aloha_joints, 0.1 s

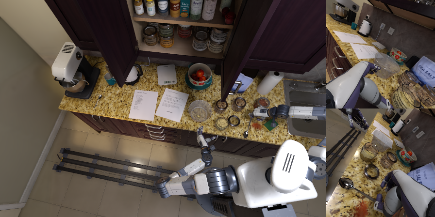R joints 111 59 -146 116 -103 18 -173, 452 -242 116, -4 -6 -100, 61 79 -7, 10, tips 18 29 106, 17 64 108, 7 44 74, -10 40 66, -21 39 59. L joints 2 51 -63 127 -50 -58 162, 407 118 107, 59 -69 -42, -76 -65 0, 96, tips 15 13 123, 21 -105 124, 4 -106 125, -13 -107 122, -28 -104 102. Torso joints 881. Base. Camera 59 423 1389, 42 -1 -91, -14 -99 -6
[0.037, 0.888, -1.106, 2.225, -0.864, -1.008, 2.835, 1.00, 0.015, 0.013, 0.123, 0.021, -0.105, 0.124, 0.004, -0.106, 0.125, -0.013, -0.107, 0.122, -0.028, -0.104, 0.102, 1.937, 1.036, -2.557, 2.030, -1.796, 0.321, -3.027, 0.10, 0.018, 0.029, 0.106, 0.017, 0.064, 0.108, 0.007, 0.044, 0.074, -0.010, 0.040, 0.066, -0.021, 0.039, 0.059, 0.881, 0.000, 0.000, 0.000]

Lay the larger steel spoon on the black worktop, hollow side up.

[0.012, 0.909, -1.104, 2.238, -0.889, -1.009, 2.855, 1.00, 0.015, 0.012, 0.123, 0.021, -0.106, 0.124, 0.004, -0.106, 0.125, -0.013, -0.107, 0.122, -0.028, -0.104, 0.102, 1.937, 1.037, -2.556, 2.032, -1.800, 0.322, -3.024, 0.28, 0.016, 0.017, 0.108, 0.016, 0.076, 0.107, 0.007, 0.044, 0.073, -0.010, 0.040, 0.066, -0.021, 0.039, 0.059, 0.881, 0.000, 0.000, 0.000]
